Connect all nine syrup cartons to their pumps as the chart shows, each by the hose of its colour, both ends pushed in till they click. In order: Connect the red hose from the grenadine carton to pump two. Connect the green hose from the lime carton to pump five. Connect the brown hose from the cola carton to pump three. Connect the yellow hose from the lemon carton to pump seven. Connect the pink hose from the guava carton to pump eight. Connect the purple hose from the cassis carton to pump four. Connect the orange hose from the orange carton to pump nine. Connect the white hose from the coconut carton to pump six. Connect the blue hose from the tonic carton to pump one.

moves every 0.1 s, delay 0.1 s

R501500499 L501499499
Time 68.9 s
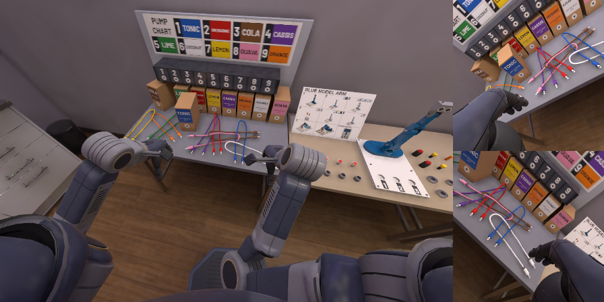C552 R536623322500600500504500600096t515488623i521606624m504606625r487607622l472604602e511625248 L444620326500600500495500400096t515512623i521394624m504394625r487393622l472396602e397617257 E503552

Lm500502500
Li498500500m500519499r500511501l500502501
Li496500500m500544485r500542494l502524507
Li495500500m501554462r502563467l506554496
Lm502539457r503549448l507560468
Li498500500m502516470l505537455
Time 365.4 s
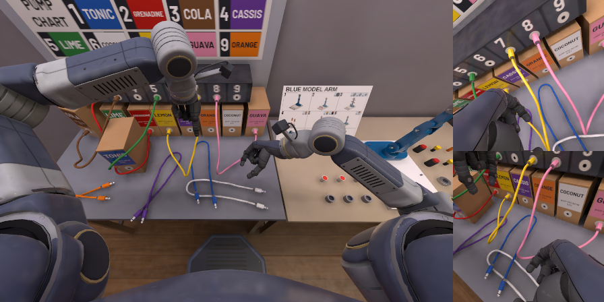C555 R514614306449574455464529589026t515518624i515576625m506543574r490540566l479539559e614596268 L475594332501595469520470407026t515482624i515425625m506456574r490459565l478461559e404544301 E500555

R469513472507468505500 L491508476507534506500
R471521478506468506500 L490509476508534505500e477508482
R472530483505467507500 L490509475508534505500e476515481
R472535487504467508500 L490509475508535505500e473523478
R473538490503467509500 L489510475509535504500e470525470
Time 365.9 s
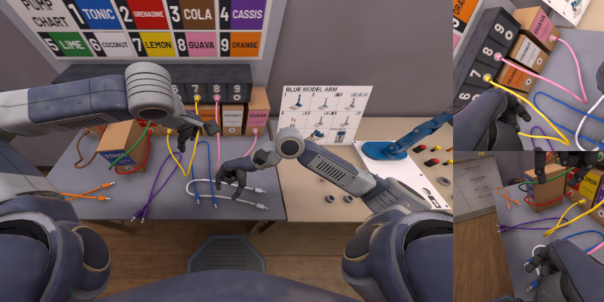C555 R498624291475576440416513552026t515518624i515576625m506543574r490540566l479539559e603604280 L470598319474596492461482410026t515482624i515425625m506456574r490459565l478461559e394548293 E500555

R477535491503471508500 L488509475509535503500e466526460
R482527492503478506500 L487509475509535502500e466531449
R489516494502486504500 L488510475509534501500e469538439
R495507497501493502500 L488510476508534500500e476541429
L489511480508533500500e486541426
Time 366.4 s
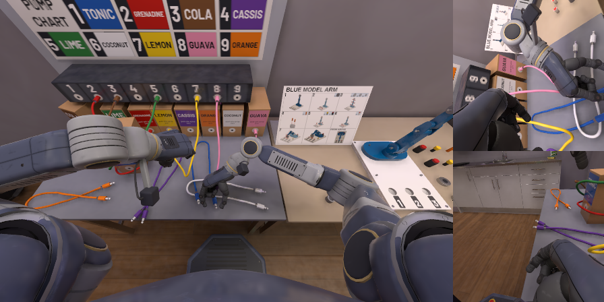C555 R488641287496576436400501507026t515518624i515576625m506543574r490540566l479539559e587610289 L463604308475593527413492451026t515482624i515425625m506456574r490459565l478461559e377564268 E500555

L490513485508531499500e496540429
L490515487508530498500e507538435
L490517491507530497500e513539448
L490518493507531497500e517539463
L490519493508532496500e518531476
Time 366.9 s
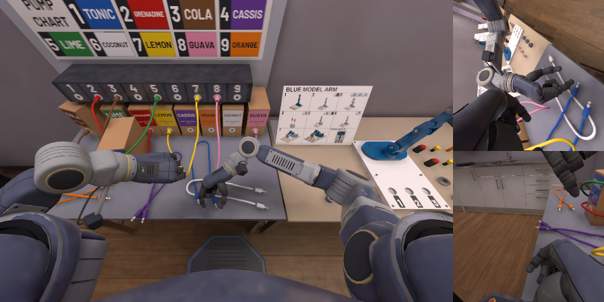C555 R488641287497577436400500505026t515518624i515576625m506543574r490540566l479539559e586610290 L458611301501587549400498506026t515482624i515425625m506456574r490459565l478461559e377586232 E500555

L489520492508533496500
L491518493506527497500
L494512496504519499500
L497506497502511500500
hold
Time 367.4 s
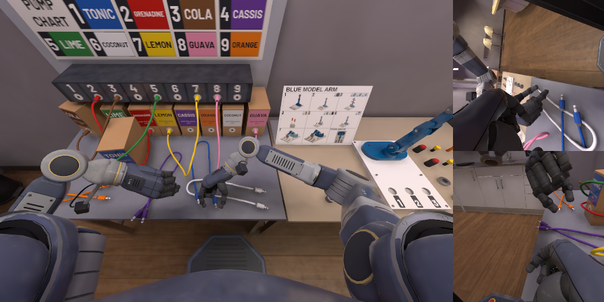C555 R488641287497577436400500506026t515518624i515576625m506543574r490540566l479539559e586610290 L454620298533580550416501554026t515482624i515425625m506456574r490459565l478461559e384598224 E500555

L500500499
hold
hold
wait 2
R501499498
L501500500
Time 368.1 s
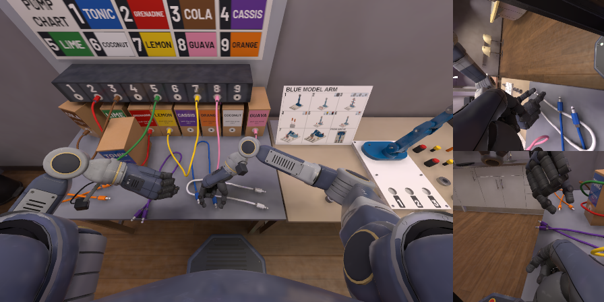C555 R488641287497577436400500506026t515518624i515576625m506543574r490540566l479539559e586610290 L454621297534580549418500557026t515482624i515425625m506456574r490459565l478461559e384598225 E500555

hold
L501499499
hold
B500501500
B500508500
B500519500
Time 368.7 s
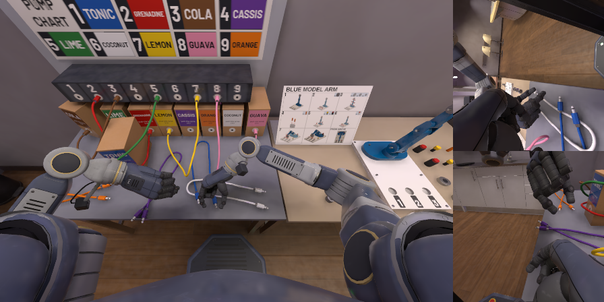C555 R487641287496577436400500506026t515518624i515576625m506543574r490540566l479539559e586610290 L454621298534580549418500557026t515482624i515425625m506456574r490459565l478461559e383598225 E500555

B500531500
B500541500
B501549500
B501555500
B500559501
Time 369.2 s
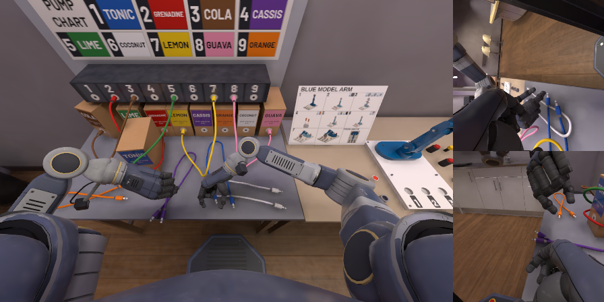C555 R487641287496577436400500506026t515518624i515576625m506543574r490540566l479539559e589610290 L454621298534580549418500557026t515482624i515425625m506456574r490459565l478461559e386598225 E500555

L501500499 B500560501
B501558500
B501554500
B500548500
B500539500
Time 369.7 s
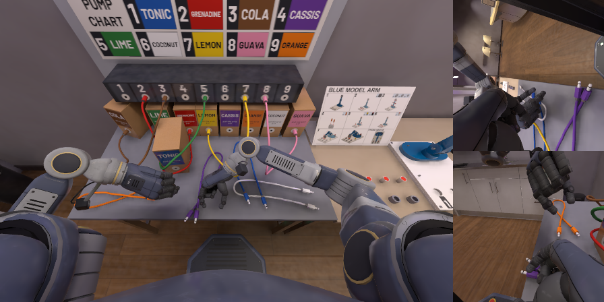C555 R488641287497577436400500505026t515518624i515576625m506543574r490540566l479539559e590610290 L455621298535580549418500557026t515482624i515425625m506456574r490459565l478461559e387598225 E500555

B500529500
B500518500
hold
hold
R502501498 B500500500
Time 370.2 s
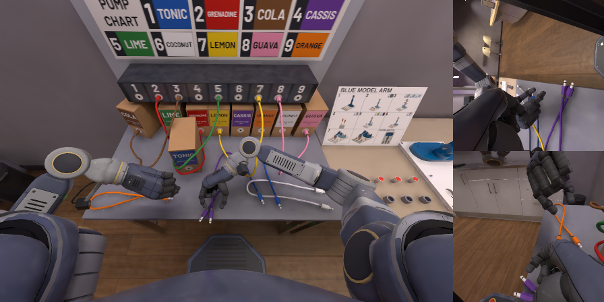C555 R489641287497577436400500505026t515518624i515576625m506543574r490540566l479539559e588610289 L455621298535580549418500557026t515482624i515425625m506456574r490459565l478461559e385598226 E500555

R498510493t500504500i500496500
R494521487
R493528483t500504500i500496500
R495530483t500503500i500496500
R498527487t500499500i499500500e498509490
